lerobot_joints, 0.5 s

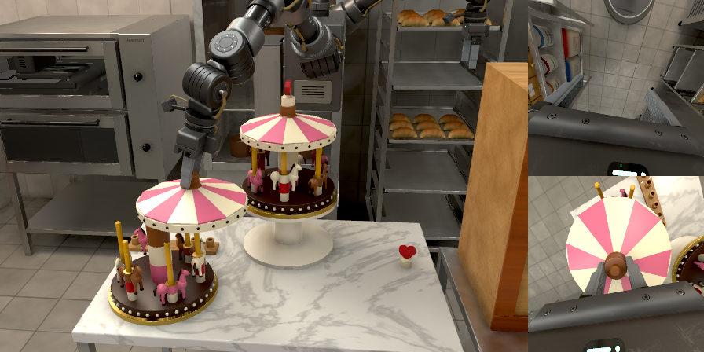R joints 16 131 -116 77 -17 49 70, -164 -798 314, -25 4 -97, 16 99 0, 35. L joints 131 -10 -115 70 -74 48 168, 527 -26 416, 0 0 -100, 0 100 0, 110. Torso joints 879. Base. Camera 162 -1761 755, -16 90 -40, 99 16 -2
{"right_j1.pos": 16.1, "right_j2.pos": 130.8, "right_j3.pos": -115.9, "right_j4.pos": 76.9, "right_j5.pos": -16.6, "right_j6.pos": 49.1, "right_j7.pos": 70.0, "right_grip.pos": 32, "left_j1.pos": 130.7, "left_j2.pos": -9.9, "left_j3.pos": -114.9, "left_j4.pos": 70.2, "left_j5.pos": -74.5, "left_j6.pos": 48.4, "left_j7.pos": 167.7, "left_grip.pos": 100, "t1.pos": 879.2, "forward.pos": 0.0, "left.pos": 0.0, "turn_left.pos": 0.0}

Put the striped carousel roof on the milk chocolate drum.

{"right_j1.pos": 30.3, "right_j2.pos": 129.8, "right_j3.pos": -131.3, "right_j4.pos": 67.1, "right_j5.pos": -21.0, "right_j6.pos": 54.7, "right_j7.pos": 73.2, "right_grip.pos": 29, "left_j1.pos": 130.6, "left_j2.pos": -9.9, "left_j3.pos": -115.0, "left_j4.pos": 70.0, "left_j5.pos": -74.4, "left_j6.pos": 48.4, "left_j7.pos": 167.6, "left_grip.pos": 100, "t1.pos": 879.4, "forward.pos": 0.1, "left.pos": 0.0, "turn_left.pos": 0.0}
